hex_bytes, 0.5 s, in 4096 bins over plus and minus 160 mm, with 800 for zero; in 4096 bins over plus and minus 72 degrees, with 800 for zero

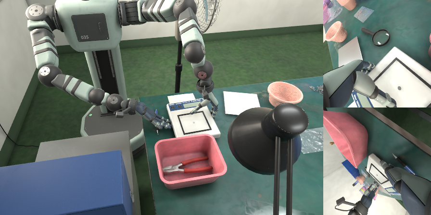R 12 575 561, 87 -47 -14, 46 88 -9, 26, tips 46 87 63, 23 120 81, 5 132 81, -13 125 77. L 166 627 593, -39 90 -19, -89 -42 -16, 81, tips 13 10 103, 18 -93 103, 4 -94 104, -11 -93 101. Camera 829, 0 70 71, 100 0 0

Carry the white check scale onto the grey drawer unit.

7E472986B800800800B0D8008008008008008007E07F98107D87E88187FB8667478008008001BC80080080080281F80C7F981E7F880681E809
